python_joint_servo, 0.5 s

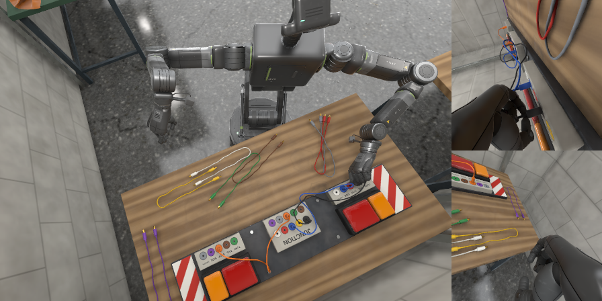R joints 143 87 -98 111 -102 95 -137, 422 -469 1041, 0 1 -100, 92 -39 0, 15, tips 17 26 106, 17 68 108, 6 43 74, -10 40 67, -22 39 60. L joints 91 78 -93 120 14 -31 4, 579 332 900, 81 40 -42, -46 89 -4, 0, tips 17 -40 104, 19 -56 107, 6 -43 67, -10 -41 61, -21 -40 55. Torso joints 182. Base. Camera 728 -210 1781, -31 -4 -95, -3 100 -4
right.servo_j([2.490, 1.519, -1.717, 1.946, -1.775, 1.664, -2.398])
right.gripper.move(0.015)
right.move_thumb(0.017, 0.026, 0.106)
right.move_index(0.017, 0.068, 0.108)
right.move_middle(0.006, 0.043, 0.074)
right.move_ring(-0.010, 0.040, 0.067)
right.move_little(-0.022, 0.039, 0.060)
left.servo_j([1.589, 1.355, -1.619, 2.097, 0.242, -0.540, 0.066])
left.gripper.move(0.000)
left.move_thumb(0.017, -0.040, 0.104)
left.move_index(0.019, -0.056, 0.107)
left.move_middle(0.006, -0.043, 0.067)
left.move_ring(-0.010, -0.041, 0.061)
left.move_little(-0.021, -0.040, 0.055)
torso.move(0.182)
base.move(0.000, 0.000, 0.000)

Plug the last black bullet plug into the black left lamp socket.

right.move_index(0.017, 0.068, 0.107)
right.move_little(-0.021, 0.039, 0.059)
left.servo_j([1.577, 1.356, -1.625, 2.106, 0.227, -0.542, 0.074])
left.gripper.move(0.016)
left.move_thumb(0.017, -0.024, 0.106)
left.move_index(0.017, -0.069, 0.108)
left.move_middle(0.006, -0.043, 0.074)
left.move_ring(-0.010, -0.040, 0.065)
left.move_little(-0.021, -0.039, 0.059)
